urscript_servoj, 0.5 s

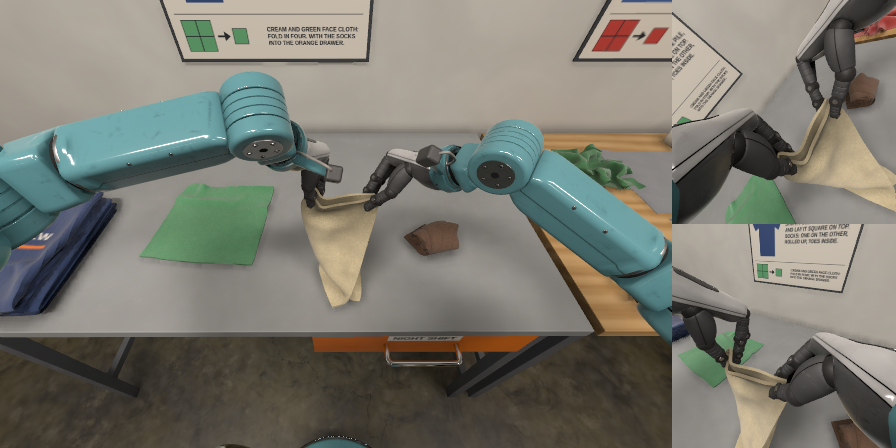R joints 56 38 -49 112 56 -63 64, 503 -57 1046, -10 61 -79, 99 14 -2, 1, tips 14 34 125, 22 49 125, 4 51 127. L joints 87 26 -79 107 52 -82 63, 505 38 1050, -1 0 -100, -96 29 1, 0, tips 12 -36 126, 21 -49 125, 4 -52 126. Torso joints 345. Base. Head 0 49. Camera 134 0 1398, 66 0 -75, 0 -100 0
servoj([0.9694, 0.6636, -0.8508, 1.9607, 0.9817, -1.1043, 1.1130]) # right
rq_move(251) # right
set_thumb([0.014, 0.034, 0.125]) # right
set_index([0.022, 0.049, 0.125]) # right
set_middle([0.004, 0.051, 0.127]) # right
servoj([1.5132, 0.4577, -1.3813, 1.8749, 0.9121, -1.4301, 1.0935]) # left
rq_move(255) # left
set_thumb([0.012, -0.036, 0.126]) # left
set_index([0.021, -0.049, 0.125]) # left
set_middle([0.004, -0.052, 0.126]) # left
set_torso([0.345])
set_base([0.000, 0.000, 0.0000])
set_head([0.0014, 0.8498])

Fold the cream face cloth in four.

servoj([1.0188, 0.7120, -0.8075, 2.1769, 0.9658, -1.2346, 1.2380]) # right
rq_move(255) # right
set_thumb([0.020, 0.078, 0.103]) # right
set_index([0.017, 0.022, 0.110]) # right
set_middle([0.005, 0.034, 0.117]) # right
servoj([1.5729, 0.4910, -1.3184, 2.0694, 0.9567, -1.5528, 1.1877]) # left
set_thumb([0.021, -0.081, 0.102]) # left
set_index([0.018, -0.023, 0.110]) # left
set_middle([0.005, -0.036, 0.118]) # left
